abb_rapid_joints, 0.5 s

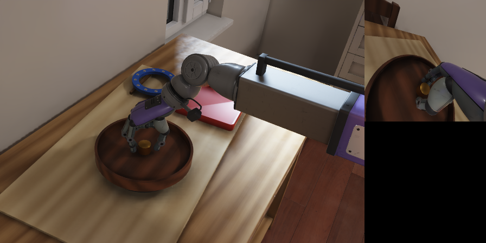R joints 21 86 170 25 -58 -45, 756 -185 851, -2 1 -100, 96 28 -1, 38, tips 15 21 122, 24 75 123, 6 73 123, -9 30 73, -18 31 64. Torso joints 601. Base. Camera 572 487 1484, 12 -77 -62, -97 -23 10
MoveAbsJ [20.9,85.8,170.3,25.3,-58.4,-44.9], vmax, fine, tool0;
g_MoveTo 37.8;
Set_thumb [14.7,21.0,122.0];
Set_index [23.6,74.6,122.7];
Set_middle [6.1,73.0,122.8];
Set_ring [-8.6,30.1,73.0];
Set_little [-17.6,31.0,64.5];
Set_torso [601.2];
Set_base [0.0,0.0,0.0];

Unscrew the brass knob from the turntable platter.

MoveAbsJ [10.1,85.6,152.7,-26.0,-58.2,47.3], vmax, fine, tool0;
g_MoveTo 36.4;
Set_thumb [15.2,21.4,122.3];
Set_index [23.6,73.2,123.0];
Set_middle [6.1,73.3,122.9];
Set_ring [-8.8,31.6,77.5];
Set_little [-17.8,32.5,70.6];
